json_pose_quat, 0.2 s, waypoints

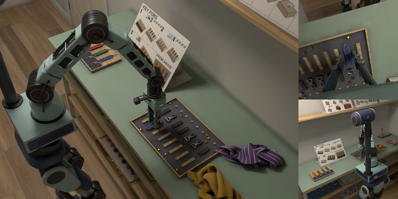R 441 -197 891, -1 1 -100, -3 100 1, 31. Base. Camera -196 -1124 2211, 38 58 -72, 83 -55 0
{"arm": {"position": [0.441, -0.197, 0.891], "rotation": [0.003, 0.014, -1.000, -0.004], "gripper": 0.031}, "base": [0.000, 0.000, 0.000]}

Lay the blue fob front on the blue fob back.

{"arm": {"position": [0.441, -0.197, 0.886], "rotation": [0.002, 0.014, -1.000, -0.003]}}
